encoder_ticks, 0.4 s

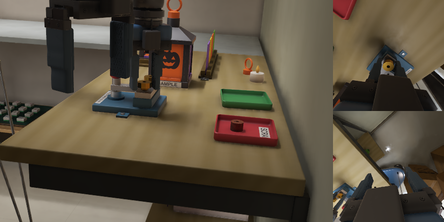R joints -16 26 81 0 -107 16, 570 -80 157, 0 0 -100, 0 -100 0, 94. L joints 2 -2 102 0 -100 -39, 427 226 65, 0 -1 -100, -61 -80 0, 37. Torso joints 747. Camera 933 -463 280, -52 80 -31, 83 56 5
1871,2348,2969,2048,827,2225,94,2069,2031,3209,2051,906,1603,37,747

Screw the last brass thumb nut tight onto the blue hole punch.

1871,2348,2968,2048,827,2225,94,2068,2030,3211,2049,907,2172,37,747
